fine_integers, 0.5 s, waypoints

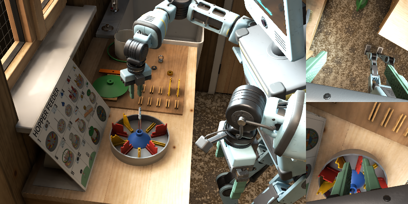R 510 -217 147, 0 1 -100, -94 -34 -1, 22. L 359 376 398, 0 0 -100, 0 -100 0, 110. Base. Camera 633 862 1082, -13 -73 -67, -99 15 4
51003,-21726,14724,-25641,18016,-7,2236,35873,37605,39754,31398,21,38,11000,0,0,0

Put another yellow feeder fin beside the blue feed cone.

35954,-36145,13519,-20163,24006,30,2236,35861,37559,39780,31410,20,46,11000,-5,-5,1
